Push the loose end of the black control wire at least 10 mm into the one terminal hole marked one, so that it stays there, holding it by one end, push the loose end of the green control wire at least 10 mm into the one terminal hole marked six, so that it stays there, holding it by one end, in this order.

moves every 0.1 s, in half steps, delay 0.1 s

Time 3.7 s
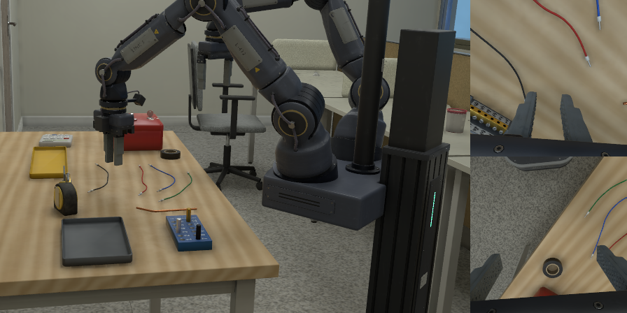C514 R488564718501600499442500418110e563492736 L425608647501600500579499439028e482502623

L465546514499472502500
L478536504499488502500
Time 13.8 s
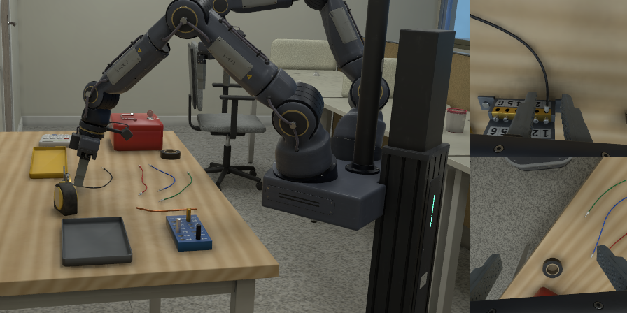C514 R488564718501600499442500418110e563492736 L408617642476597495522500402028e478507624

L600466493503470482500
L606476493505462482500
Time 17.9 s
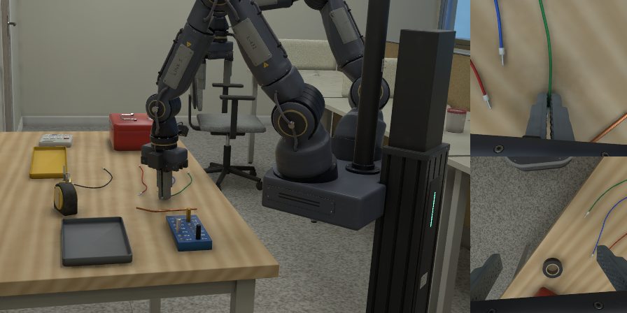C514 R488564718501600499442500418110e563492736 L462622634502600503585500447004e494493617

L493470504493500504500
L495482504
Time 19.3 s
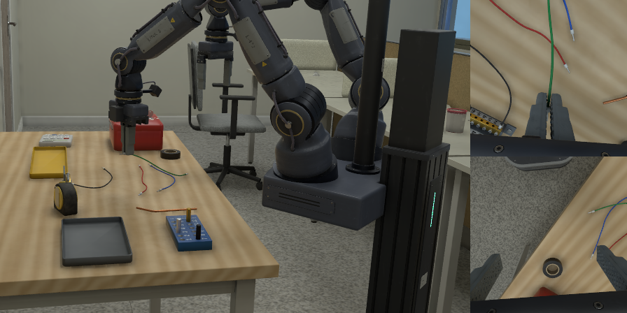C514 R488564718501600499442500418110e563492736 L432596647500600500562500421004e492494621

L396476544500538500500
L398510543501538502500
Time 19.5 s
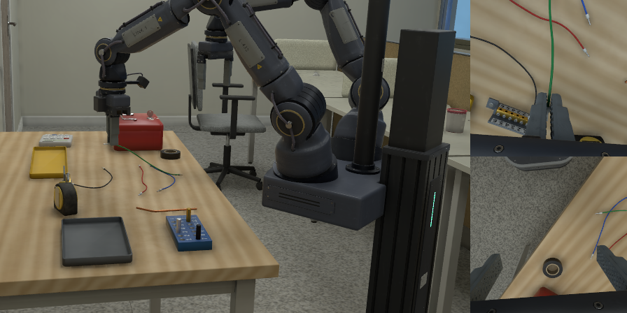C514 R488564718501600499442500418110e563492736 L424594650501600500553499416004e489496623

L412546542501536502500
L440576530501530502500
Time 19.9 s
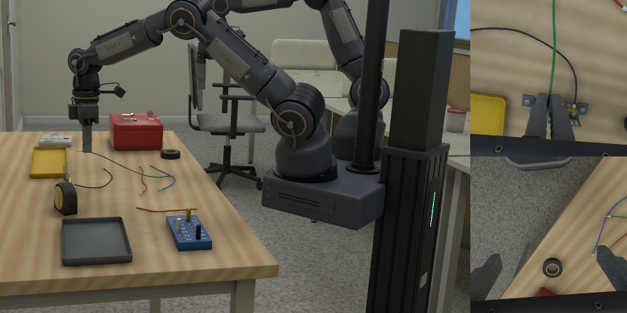C514 R488564718501600499442500418110e563492736 L408604658501600500532499405004e475511631

L500572506501510502500
L505552503
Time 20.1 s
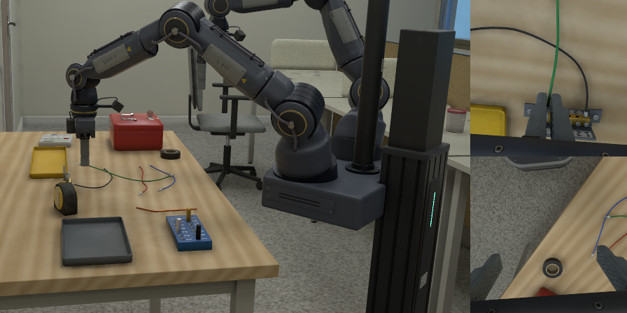C514 R488564718501600499442500418110e563492736 L407615659501600500526500404004e470518633

L505536503
L502518501
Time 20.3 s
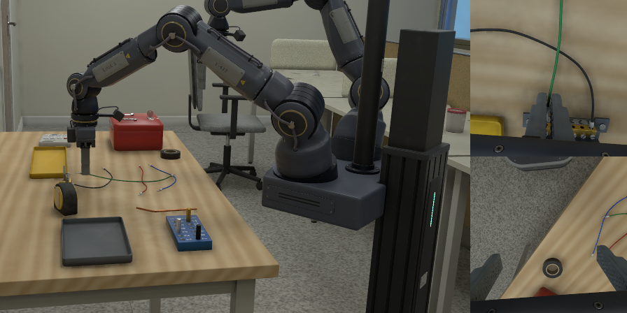C514 R488564718501600499442500418110e563492736 L407619659500600500526500403004e469519633

L502504501
hold
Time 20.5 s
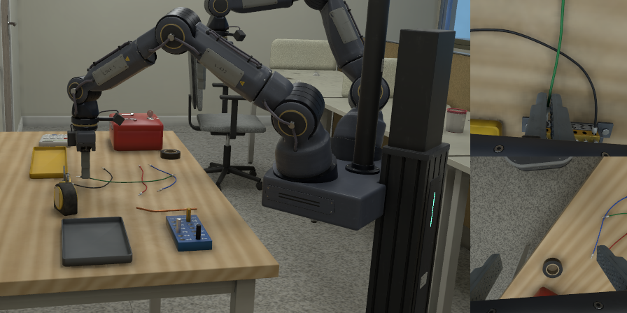C514 R488564718501600499442500418110e563492736 L407620659500600500526500403004e469520633

hold
hold
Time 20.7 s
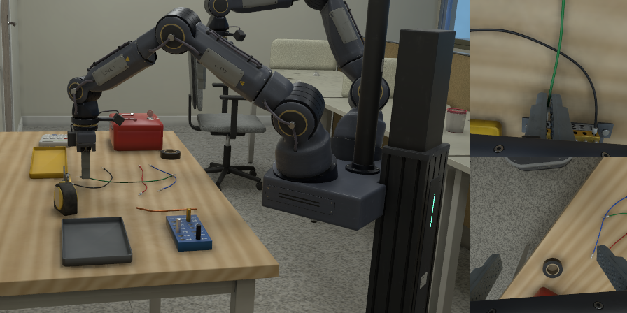C514 R488564718501600499442500418110e563492736 L407620659500600500526500403004e469520633

hold
L499496498
L495496497
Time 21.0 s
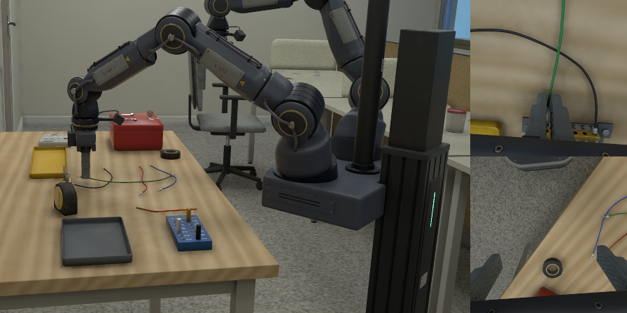C514 R488564718501600499442500418110e563492736 L407620659500600500526500403004e469520633

L493496496
L491498498
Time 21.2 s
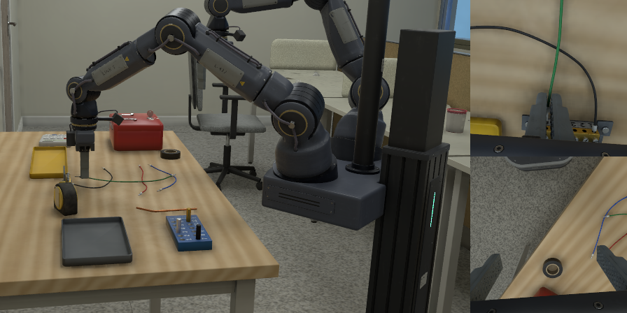C514 R488564718501600499442500418110e563492736 L406620658500600500526500403004e469520633

L493498498
L493498498
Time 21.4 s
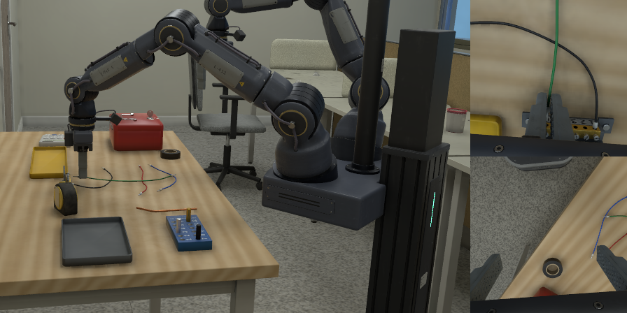C514 R488564718501600499442500418110e563492736 L405620658500600500526500403004e468521633

L493498498
L493498498
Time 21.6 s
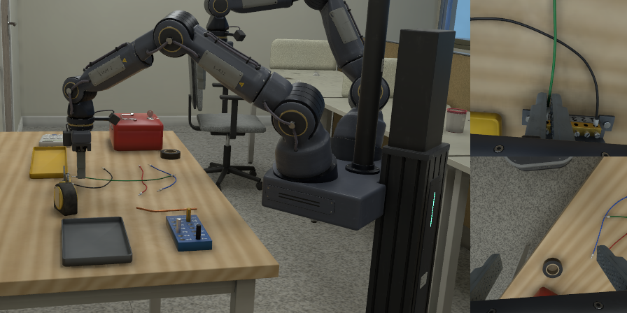C514 R488564718501600499442500418110e563492736 L404620658500600500526500403004e468522633

L493498498
L493498498
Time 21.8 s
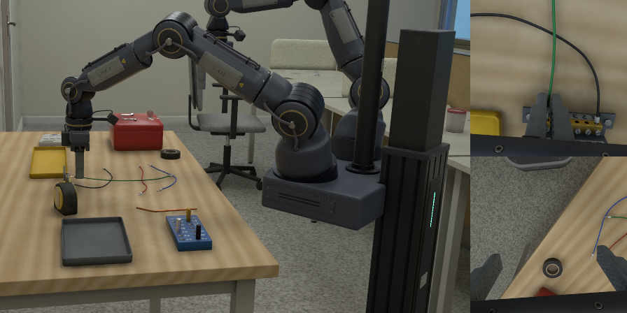C514 R488564718501600499442500418110e563492736 L403620658500600500526500403004e467522633

L493498498
L493496498
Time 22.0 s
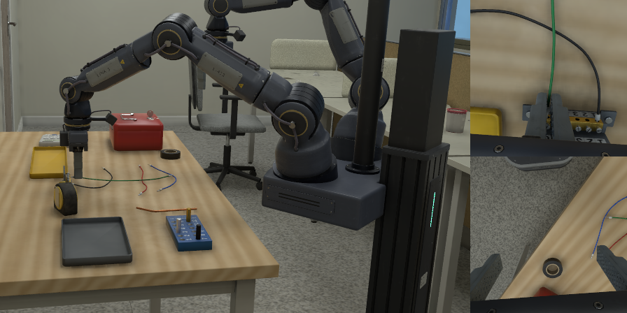C514 R488564718501600499442500418110e563492736 L402620657500600500526500403004e467524633

L495498497
L495498497
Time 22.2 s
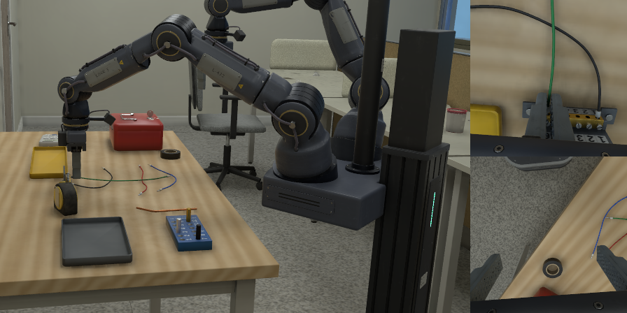C514 R488564718501600499442500418110e563492736 L401620657500600500526500403004e467524633

L493498498
L493496498
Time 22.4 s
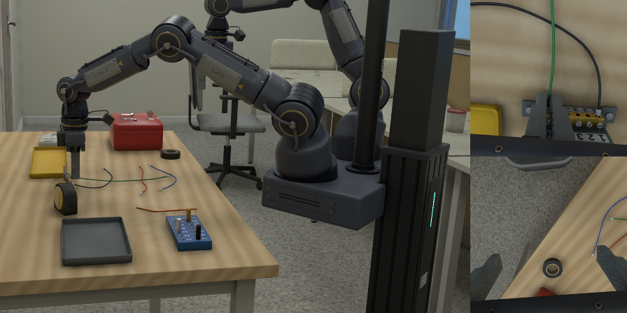C514 R488564718501600499442500418110e563492736 L401620657501600500526500404004e466525633

L502498499500500500500
L502498501501500504500
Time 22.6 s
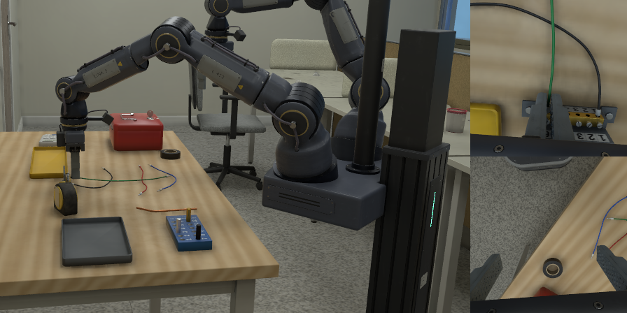C514 R488564718501600499442500418110e563492736 L401620657502600500526500404004e466525633

hold
hold
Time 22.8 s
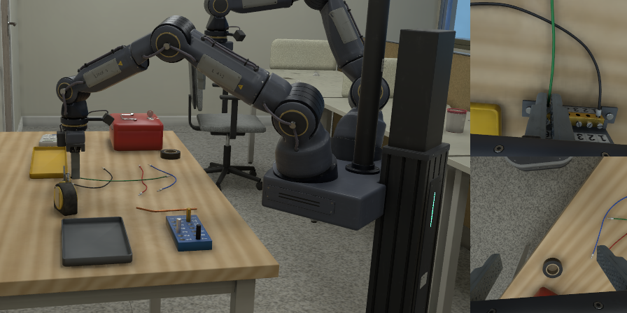C514 R488564718501600499442500418110e563492736 L401620657500600501526501404004e466524633

L502496499
hold
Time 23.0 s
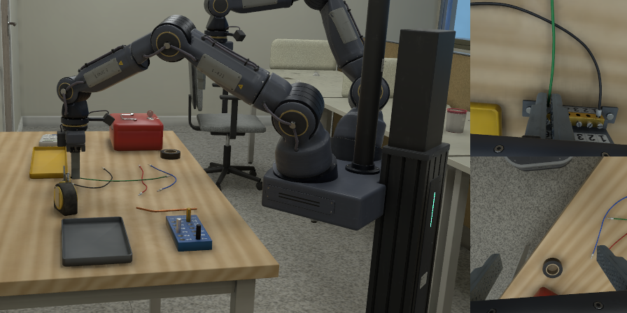C514 R488564718501600499442500418110e563492736 L401620657500600501526501404004e466524633

hold
L502500499496500514500
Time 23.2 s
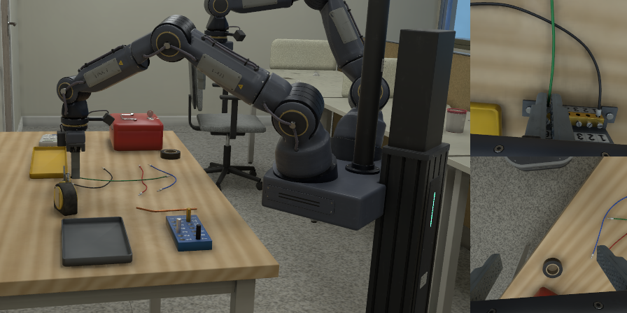C514 R488564718501600499442500418110e563492736 L401620657500600501526501403004e466524633

L502504499491500527500
L500506500489500534500
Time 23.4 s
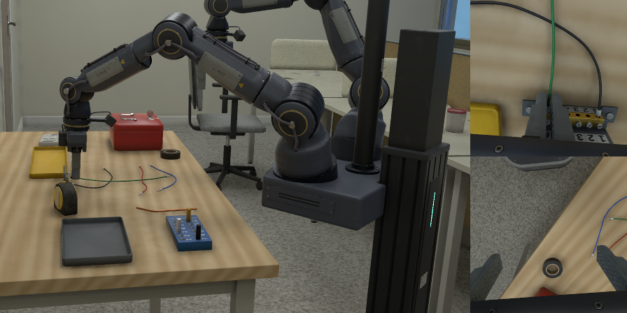C514 R488564718501600499442500418110e563492736 L401620657494600499526500403004e467523633

L500506500490500532514
L500504500495500520500
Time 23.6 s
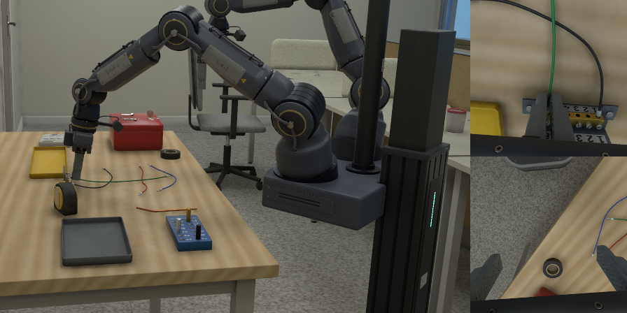C514 R488564718501600499442500418110e563492736 L401621657479598494526500404004e471516637

hold
hold
